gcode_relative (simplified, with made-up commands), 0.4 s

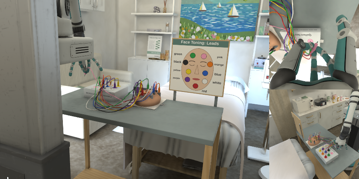R 586 239 166, 9 -14 -99, 83 55 0, 7, tips 0 -12 146, 90 -29 145, 7 10 147, -7 8 146, -90 -29 145. Base. Camera -589 -612 430, 88 40 -25, 41 -91 3

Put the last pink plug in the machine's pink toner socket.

G91 G1 X33.2 Y-35.8 Z-3.1 A6.2 B3.4 C-35.9 S0.0
M100 (index) -0.9 0.1 0.3
M100 (ring) 0.9 -0.5 -0.3
